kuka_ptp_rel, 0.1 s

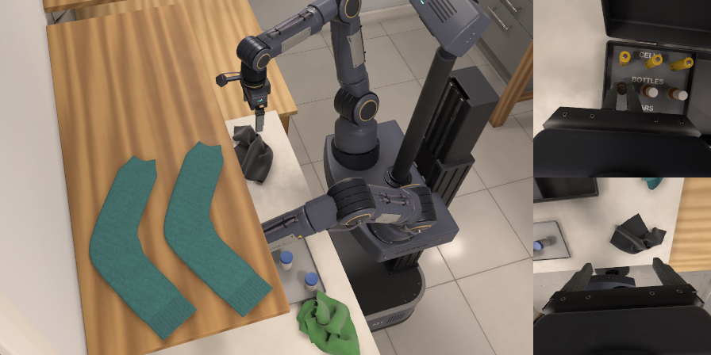R joints -14 11 8 87 -20 90 24, 410 -176 287, 0 0 -100, 0 -100 0, 110. L joints -6 47 -11 72 -18 38 9, 671 227 65, 40 0 -91, 1 -100 0, 16. Torso joints 462. Base. Camera 724 825 1466, -20 -54 -82, -95 30 3

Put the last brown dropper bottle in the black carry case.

L: GRIP(27.6)
